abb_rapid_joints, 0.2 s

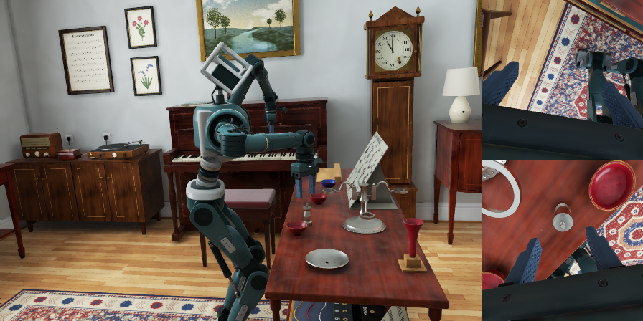R joints 72 90 -77 122 -92 86 -95, 332 -397 131, 0 0 -100, -80 -61 0, 60. L joints 153 -16 132 127 40 53 -72, 299 379 244, 0 -1 -100, -6 -100 1, 110. Torso joints 388. Base. Camera 46 -1880 592, 3 98 -21, 100 -5 -6
T_ROB_R: MoveAbsJ [71.9,90.4,-76.7,122.5,-92.4,85.8,-95.1], vmax, fine, tool0;
T_ROB_R: g_MoveTo 60.0;
T_ROB_L: MoveAbsJ [152.7,-16.2,132.1,127.5,40.0,52.6,-72.4], vmax, fine, tool0;
T_ROB_L: g_MoveTo 110.0;
Set_torso [387.8];
Set_base [0.0,0.0,0.0];

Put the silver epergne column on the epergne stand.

T_ROB_R: MoveAbsJ [70.7,90.5,-77.6,122.3,-93.1,84.1,-94.7], vmax, fine, tool0;
Set_base [0.0,0.1,0.0];
